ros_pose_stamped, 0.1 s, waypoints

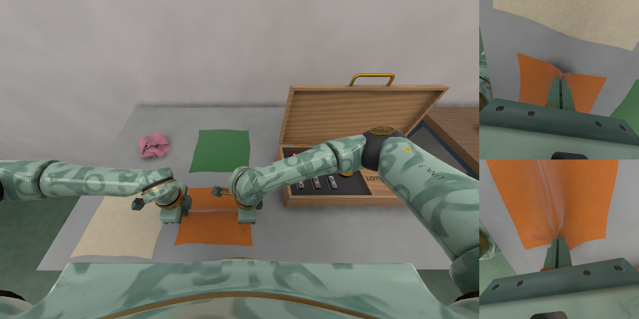R 290 -19 49, 0 0 -100, 100 1 0, 2. L 291 187 49, 0 -1 -100, 100 0 0, 2. Base. Head 0 54. Camera 122 0 593, 58 0 -81, 0 -100 0
right_pose: {position: {x: 0.2899, y: -0.0192, z: 0.0493}, orientation: {x: 0.702, y: 0.712, z: 0.000, w: 0.000}}
right_gripper: {position: 0.0020}
left_pose: {position: {x: 0.2909, y: 0.1875, z: 0.0491}, orientation: {x: 0.706, y: 0.708, z: -0.002, w: 0.004}}
left_gripper: {position: 0.0020}
base: {forward: 0.0000, left: 0.0000, turn_left: 0.000}
head: {pan: 0.001, tilt: 0.950}

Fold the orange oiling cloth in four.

right_pose: {position: {x: 0.2884, y: -0.0195, z: 0.0881}, orientation: {x: 0.705, y: 0.709, z: -0.001, w: 0.003}}
right_gripper: {position: 0.0000}
left_pose: {position: {x: 0.2898, y: 0.1882, z: 0.0874}, orientation: {x: 0.707, y: 0.707, z: -0.001, w: -0.003}}
left_gripper: {position: 0.0000}
base: {forward: 0.0001, left: 0.0005, turn_left: 0.000}
head: {pan: 0.000, tilt: 0.950}
